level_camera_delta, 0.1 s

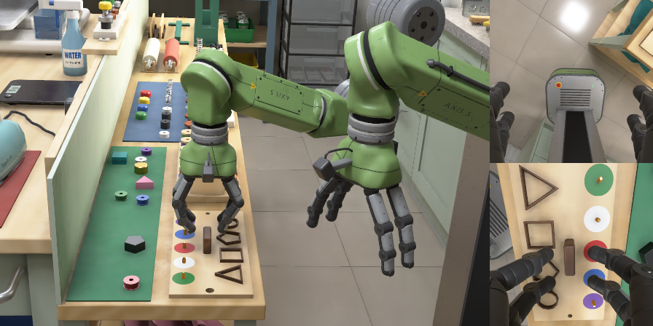R -41 573 1066, -1 100 0, -100 -1 -6, 36, tips 18 -26 147, 18 26 147, -18 26 147, -18 -27 147. L 176 474 848, 0 100 0, -58 0 81, 126, tips 18 74 147, 18 -74 147, -18 -74 147, -18 74 147. Base. Camera 636, 2 40 92, 100 -4 0

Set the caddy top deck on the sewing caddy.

R500503500500500500499t500501500i500498499m500498500r500502499 L500500500 B500500500
